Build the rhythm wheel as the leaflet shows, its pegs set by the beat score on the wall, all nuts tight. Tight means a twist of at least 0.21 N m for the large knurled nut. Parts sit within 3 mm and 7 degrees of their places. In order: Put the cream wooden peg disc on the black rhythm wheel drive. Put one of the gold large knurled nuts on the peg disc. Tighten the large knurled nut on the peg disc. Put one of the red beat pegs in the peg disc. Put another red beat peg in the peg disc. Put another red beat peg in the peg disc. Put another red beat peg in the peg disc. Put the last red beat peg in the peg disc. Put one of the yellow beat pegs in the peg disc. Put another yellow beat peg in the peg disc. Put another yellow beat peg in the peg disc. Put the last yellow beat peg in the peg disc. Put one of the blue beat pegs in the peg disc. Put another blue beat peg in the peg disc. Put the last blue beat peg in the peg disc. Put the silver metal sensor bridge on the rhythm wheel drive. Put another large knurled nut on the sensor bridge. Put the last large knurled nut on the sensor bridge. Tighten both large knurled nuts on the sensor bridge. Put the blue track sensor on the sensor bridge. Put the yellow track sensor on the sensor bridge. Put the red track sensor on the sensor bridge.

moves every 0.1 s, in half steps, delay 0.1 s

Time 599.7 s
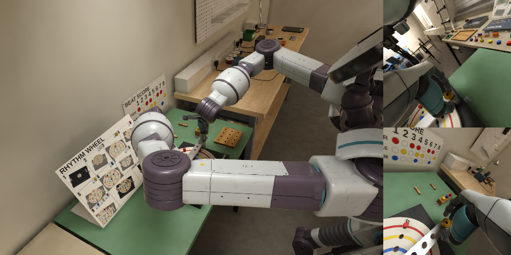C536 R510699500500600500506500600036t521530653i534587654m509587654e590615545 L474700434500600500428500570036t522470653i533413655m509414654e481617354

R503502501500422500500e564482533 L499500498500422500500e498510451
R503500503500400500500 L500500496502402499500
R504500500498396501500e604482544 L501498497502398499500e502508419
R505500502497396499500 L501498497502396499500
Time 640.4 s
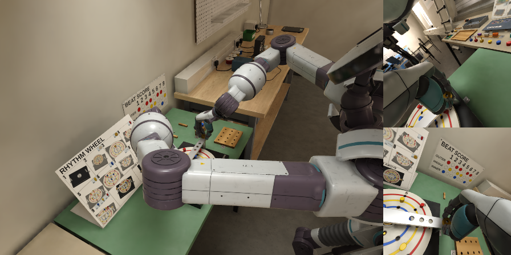C536 R510700500500600500438500579015t521543652i535579654m509579653e610614554 L474700434500600500428500570017t522460652i534424654m510421654e481616354

R503502503502532499500
R504500505501518497500
R504498505499506498500
R504498505
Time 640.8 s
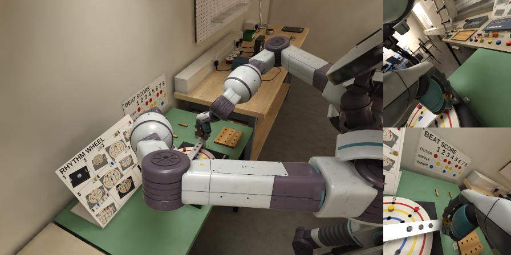C536 R510700500500600500456500590015t521543652i535579654m509579653e603615551 L474700434500600500428500570017t522460652i534424654m510421654e481616354

Lt499479492
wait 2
Rt502514496i498492498m500495498
Rt501500500i500499500m500499500 Lt499478492i498510497m498514494
Rt500499500i500501500m500501500 Lt499477492
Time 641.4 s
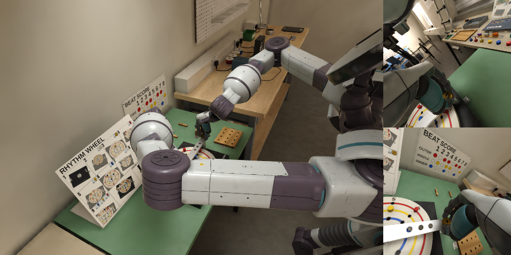C536 R510700500500600500457500590015t522543652i535579654m509579653e603615551 L474700434500600500428500570017t522460652i534424654m510421654e481616354

Lm498515494
Rt499500500i500501500m500501500
Ri500501500m500502500
Rt499496499i500505499m500505500 L505496507500500500500
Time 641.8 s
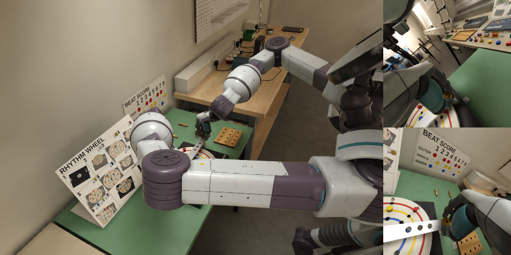C536 R510699500500600500457500590020t522540653i535581655m509580653e603615551 L474700434500600500428500570017t522459652i534424654m509421654e481616354

Rt499490500i499507500m500507501 Lt499479493m500514494
Rt499488500i498508500
Rt499493501i499503501m500502501
R501500502500482500500t500498500i500499500
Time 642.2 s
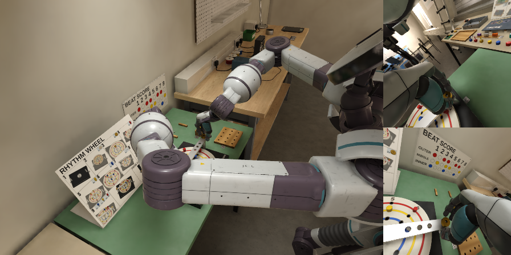C536 R511699500500600500457500590037t521530653i534589655m509587654e603614551 L474700434500600500428500570017t522460652i534424654m509421654e481616354

R501500502500452500500i500497500e547490517
R503500503500428500500 Lt499480493i498509497m499513494
R503498503498418501500e589490529
R503502503497416499500 Lt499481493
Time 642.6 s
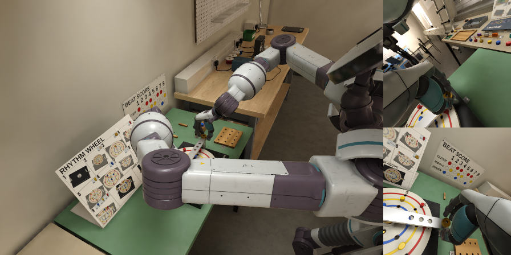C536 R510699500501600501428500570036t521530653i534586655m509586655e611613554 L474700434500600500428500570017t522460652i534424654m510421654e481616354

R502500504496416502500e583496521
R502500504496434502500 L504498505
R502498504497466503500 Lt499480493
R501500502
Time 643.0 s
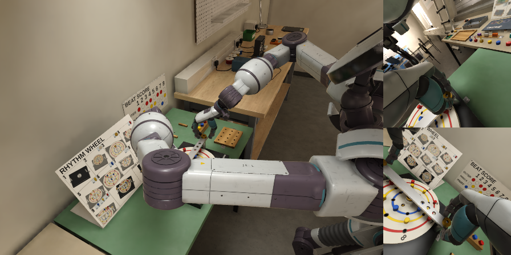C536 R511699500501600501403500526036t521530653i534586655m509586655e625612558 L474700434500600500428500570017t522460652i534424654m510421654e481616354

Lt499478492i497510497m499514494
hold
Rt500502501i500497500m500496500
Rt500503501i500495500m500495500
Rt500504500i500495500m500495500
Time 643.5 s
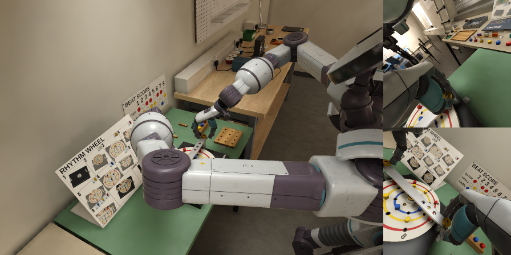C536 R511699500500600500403500525035t521530653i534586655m509585655e627612559 L474700434500600500428500570017t522460652i533423654m510421654e481616354

Rt500506500i500495500m500495500
Rt500505500i500498500m500499500
R503500501t500504500i500500499
Rt500505500i500501500
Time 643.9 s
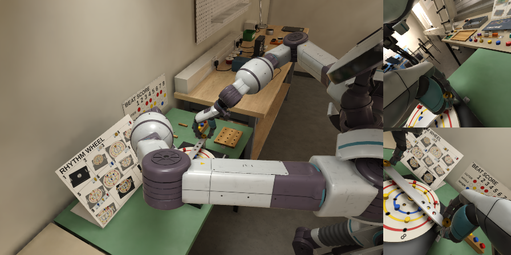C536 R510699500500600500403500525025t521536653i534581655m509581655e627612559 L474700434500600500428500570017t522460652i533423654m510421654e481616354

Rt500505500
Rt500505500
Rt500502500
Rt501508498i499495499m500494498
